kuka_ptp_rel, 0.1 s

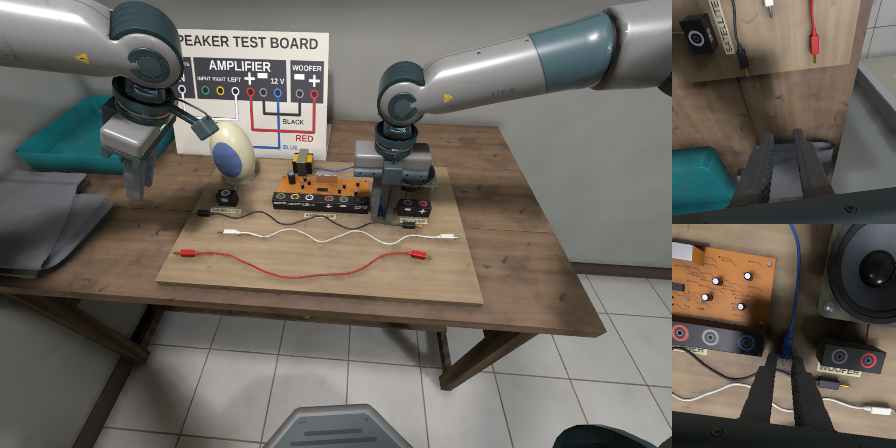R joints 108 30 -112 114 -80 73 85, 540 -121 837, 0 0 -100, -12 -99 0, 18. L joints 122 40 -118 118 -84 101 -25, 531 329 944, 4 50 -87, -100 9 0, 24. Torso joints 568. Camera 133 -3 1289, 65 -3 -76, -5 -100 0

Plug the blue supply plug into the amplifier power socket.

R: PTP_REL {A1 0.14, A2 0.07, A3 0.08, A4 0.02, A5 0.16, A6 0.11, A7 -0.08}
